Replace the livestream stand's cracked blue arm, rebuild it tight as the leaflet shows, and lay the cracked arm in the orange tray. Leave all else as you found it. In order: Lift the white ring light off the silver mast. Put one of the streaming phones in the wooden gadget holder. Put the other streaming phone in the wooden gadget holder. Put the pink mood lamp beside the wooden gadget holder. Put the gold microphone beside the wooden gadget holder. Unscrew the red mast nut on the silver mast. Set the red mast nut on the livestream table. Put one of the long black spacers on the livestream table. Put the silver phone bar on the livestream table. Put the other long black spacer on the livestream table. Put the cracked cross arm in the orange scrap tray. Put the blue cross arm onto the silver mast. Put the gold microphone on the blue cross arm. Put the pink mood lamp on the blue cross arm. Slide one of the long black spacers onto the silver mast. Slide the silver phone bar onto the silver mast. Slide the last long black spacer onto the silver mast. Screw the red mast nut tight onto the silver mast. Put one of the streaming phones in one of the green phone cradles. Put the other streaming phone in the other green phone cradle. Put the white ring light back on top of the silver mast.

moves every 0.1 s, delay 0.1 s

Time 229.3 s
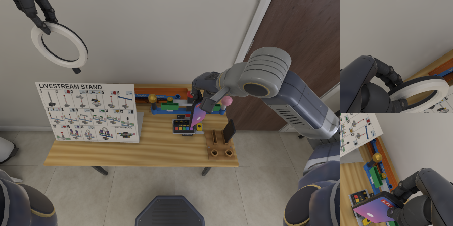C555 R523597329508599508444498583002t515537624i524555625m506555626r490543556l478542551e601586293 L408556367500600500502500400016t516470625i524439626m507438625r490457556l478458551e383551283 E500555

R475498518501518500500i493472484
R476498522501519501500e466485527
R476499529501519501500e466485524
R477499537501518500500e465486521
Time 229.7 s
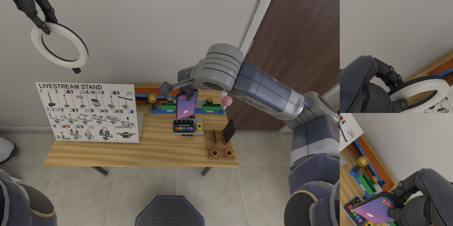C555 R512597337509599506469497595002t515537624i524555625m506555626r490543556l478542551e586581307 L408556367500600500502500400016t516470625i524439626m507438625r490457556l478458551e383551283 E500555

R478499544501516500500e466489517
R481501546501514501500e468490513
R486511537501511501500e476496508
R491521525501508500500
